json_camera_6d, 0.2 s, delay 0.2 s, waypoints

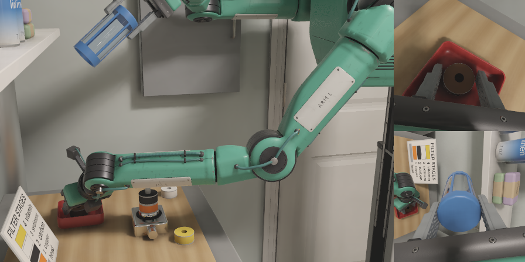R -153 -222 901, -68 72 -17, -56 -65 -50, 56. L -303 192 1135, -45 49 75, 79 -19 59, 52. Camera 1387, -1 -96 -28
{"right": {"position": [-0.153, -0.222, 0.901], "rotation": [0.474, 0.243, -0.846, -0.564, -0.654, -0.504], "gripper": 0.056}, "left": {"position": [-0.303, 0.192, 1.135], "rotation": [-0.427, -0.853, 0.299, 0.785, -0.186, 0.591], "gripper": 0.052}}

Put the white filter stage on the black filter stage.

{"right": {"position": [-0.152, -0.223, 0.902], "rotation": [0.474, 0.239, -0.847, -0.568, -0.652, -0.502], "gripper": 0.046}, "left": {"position": [-0.302, 0.185, 1.131], "rotation": [-0.423, -0.855, 0.301, 0.784, -0.179, 0.595], "gripper": 0.054}}
